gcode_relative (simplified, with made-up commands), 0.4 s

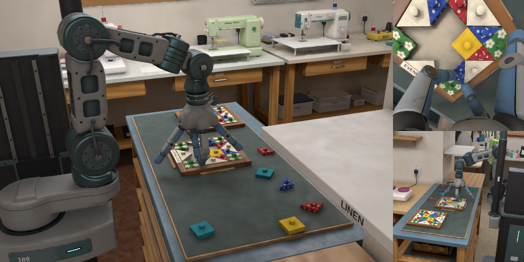R 10 449 44, 0 0 -100, 100 1 0, 21, tips 0 -19 157, 117 0 144, 0 21 157, -117 0 144. Base. Camera 991 192 547, -89 23 -39, 26 96 -4

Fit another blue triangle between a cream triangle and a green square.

G91 G1 X0.0 Y0.0 Z0.0 A0.0 B0.0 C0.0 S27.3
M100 (thumb) 0.0 -1.2 0.0
M100 (index) 4.3 0.0 -3.3
M100 (middle) 0.0 1.9 -0.1
M100 (ring) -4.3 0.0 -3.3
